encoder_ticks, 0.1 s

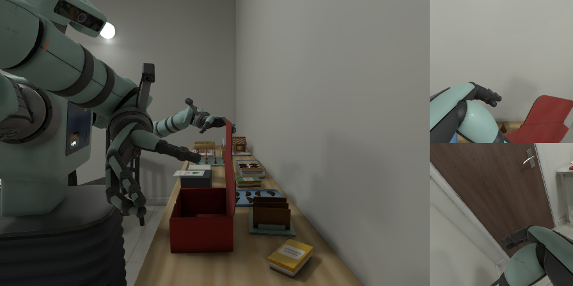R joints -61 118 65 144 132 -164 -56, 337 -447 262, 75 -55 -37, -66 -69 -31, 81, tips 13 -10 103, 18 89 104, 3 90 105. L joints 42 58 -26 114 107 -39 60, 490 88 260, -18 -93 -33, -97 22 -8, 81, tips 13 10 103, 18 -89 104, 3 -89 105. Torso joints 237. Base. Camera 341 -750 347, 16 97 -15, 99 -17 -1
1355,3387,2785,3689,3548,187,1411,81,13,-10,103,18,89,104,3,90,105,2530,2711,1756,3347,3266,1600,2729,81,13,10,103,18,-89,104,3,-89,105,237,0,0,2048

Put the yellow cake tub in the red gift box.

1329,3300,2846,3680,3454,299,1234,81,13,-10,103,18,89,104,3,90,105,2519,2693,1781,3304,3341,1548,2602,81,13,10,103,18,-89,104,3,-89,105,237,0,0,2048
